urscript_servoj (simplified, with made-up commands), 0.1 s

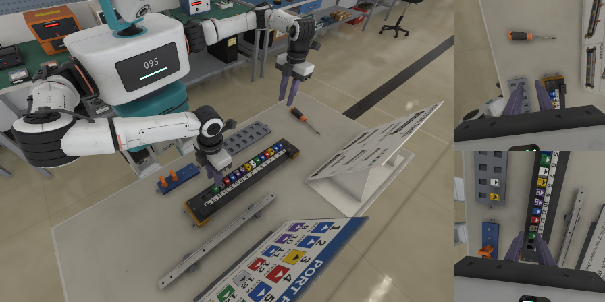R joints 102 16 -107 93 -79 76 -10, 450 -34 94, 0 0 -100, 99 -11 0, 32. L joints 105 73 -95 104 -83 98 -65, 421 392 182, 0 0 -100, 99 -12 0, 32. Torso joints 342. Base. Camera 750 -260 679, -47 45 -76, 70 71 -1
right: servoj([1.7730, 0.2794, -1.8681, 1.6181, -1.3859, 1.3243, -0.1689])
right: rq_move(191)
left: servoj([1.8378, 1.2672, -1.6545, 1.8172, -1.4520, 1.7175, -1.1325])
left: rq_move(191)
set_torso([0.342])
set_base([0.000, 0.000, 0.0000])

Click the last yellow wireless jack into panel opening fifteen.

right: servoj([1.7862, 0.2142, -1.8484, 1.6681, -1.3790, 1.3264, -0.0557])
set_base([0.000, 0.000, -0.0002])
